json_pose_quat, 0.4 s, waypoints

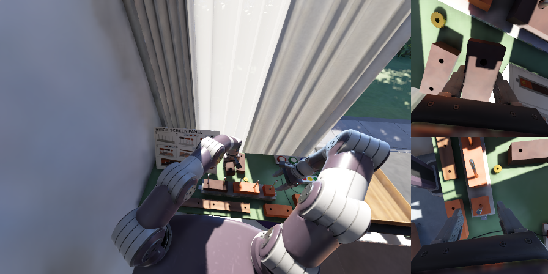R 391 -333 167, -1 37 -93, 100 3 1, 68. L 518 -88 81, 0 0 -100, -23 97 0, 55. Base. Camera 24 7 888, 66 8 -74, 12 -99 0
{"right": {"position": [0.391, -0.333, 0.167], "rotation": [0.132, -0.683, -0.706, -0.132], "gripper": 0.068}, "left": {"position": [0.518, -0.088, 0.081], "rotation": [0.001, -0.116, 0.993, -0.001], "gripper": 0.055}, "base": [0.000, 0.000, 0.000]}

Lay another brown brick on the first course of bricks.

{"right": {"position": [0.348, -0.345, 0.218], "rotation": [0.055, -0.691, -0.719, -0.052]}, "left": {"position": [0.482, -0.125, 0.178], "rotation": [0.001, -0.325, 0.946, 0.000], "gripper": 0.044}}
